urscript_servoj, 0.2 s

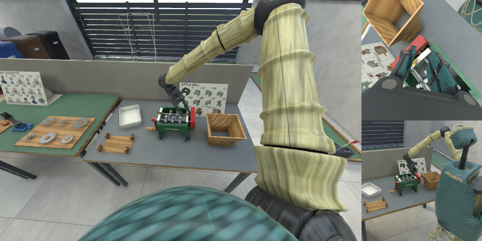R joints 128 25 34 105 117 77 47, 681 -241 267, -22 -40 -89, -15 91 -38, 36. Torso joints 702. Base. Head -19 46. Camera 127 -27 792, 66 -23 -72, -32 -95 0
servoj([2.2407, 0.4394, 0.5881, 1.8383, 2.0427, 1.3524, 0.8187])
rq_move(173)
set_torso([0.702])
set_base([0.000, 0.000, 0.0000])
set_head([-0.3306, 0.7992])

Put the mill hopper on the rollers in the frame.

servoj([2.3029, 0.5310, 0.5172, 1.9146, 2.0036, 1.2927, 0.9394])
set_base([0.000, 0.000, -0.0002])
